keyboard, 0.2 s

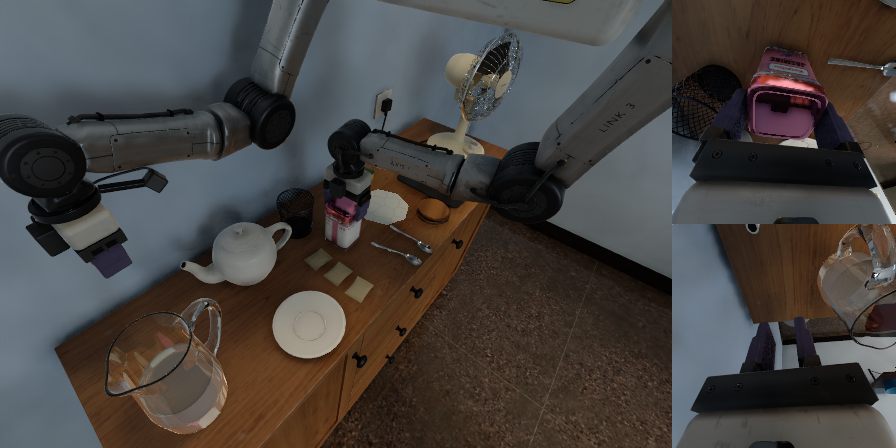R -318 370 289, 0 100 0, 79 0 -61, 27. L 43 502 571, 0 100 0, 79 0 -61, 81. Base. Camera 1418, 3 70 71, 100 -4 0

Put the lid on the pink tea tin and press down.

L> f6 x10
